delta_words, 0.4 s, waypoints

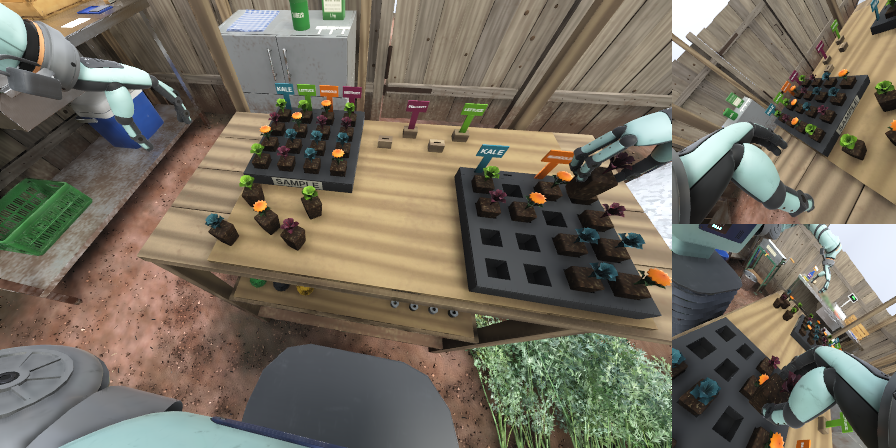R 386 261 242, -1 100 1, -97 -1 25, 29, tips 13 17 104, 18 58 105, 3 58 105. L -284 215 323, 0 100 0, -42 0 -91, 63, tips 12 -2 104, 18 -78 106, 3 -77 105. Base. Head 10 46. Camera 419, -3 84 53, 100 4 0

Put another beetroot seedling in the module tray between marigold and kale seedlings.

R right 22 down 59 near 3 tipnear 1 ccw 4 tipright 1 close 15t501510498i500494498m500496499 L right 0 open 1t500500500i500500500 B500500500 E499500
